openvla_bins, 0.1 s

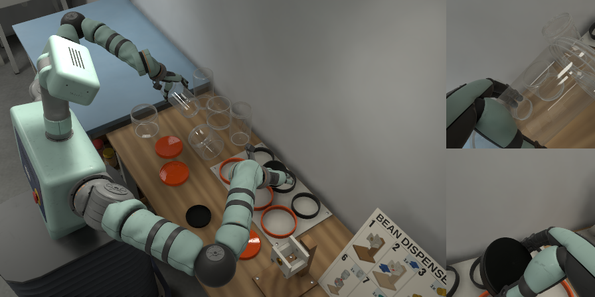R 154 83 1286, -2 3 100, 98 20 1, 77, tips 12 -4 105, 19 87 105, 3 84 105. L -170 -195 1525, 2 69 72, -81 44 -39, 70, tips 13 4 104, 18 -81 105, 4 -78 105. Base. Camera 1173, 0 -67 -74

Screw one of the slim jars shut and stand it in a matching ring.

110 114 130 140 121 126 196 128 128 128 128 128 128 128 128 128 130 129 117 128 129 129 176 128 128 128 128 128 128 128 128 128 128 128 128
